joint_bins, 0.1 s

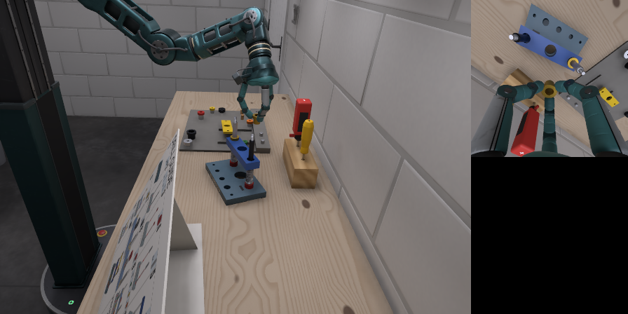R joints 12 46 68 -35 -93 -125, 611 -180 202, 0 -1 -100, -25 97 -1, 21, tips 0 -20 152, 16 9 152, -16 9 152. Torso joints 791. Base. Camera 499 -1008 547, 6 86 -51, 100 -4 4

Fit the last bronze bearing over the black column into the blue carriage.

136 134 122 127 125 131 12 128 128 128 128 128 128 128 128 128 128 128 128 128
